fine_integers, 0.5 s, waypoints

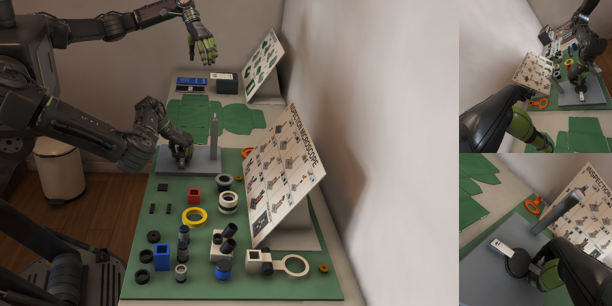R 467 56 46, 1 -4 -100, 98 -21 2, 11, tips 15 28 124, 15 66 126, 7 43 71, -10 41 63, -22 40 57. L 567 313 312, 6 -17 -98, -31 93 -18, 96, tips 15 12 123, 21 -106 124, 4 -106 125, -13 -107 122, -28 -104 102. Base. Camera 322 -1031 778, 23 81 -54, 97 -24 6
46683,5614,4635,24181,19464,-244,1127,1527,2840,12426,1476,6600,12595,673,4333,7098,-1024,4121,6310,-2189,3975,5722,56677,31343,31197,-4938,30601,-2773,9600,1509,1199,12309,2108,-10566,12423,400,-10620,12530,-1252,-10690,12154,-2812,-10438,10221,0,0,0

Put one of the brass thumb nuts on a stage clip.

46676,5320,6424,24007,19674,-260,1232,1526,2737,12426,1459,6574,12588,635,4321,7341,-1022,4017,6547,-2125,3952,5875,56680,31340,31200,-4939,30602,-2769,9600,1509,1197,12310,2108,-10565,12424,400,-10619,12530,-1252,-10690,12154,-2812,-10438,10221,14,2,1
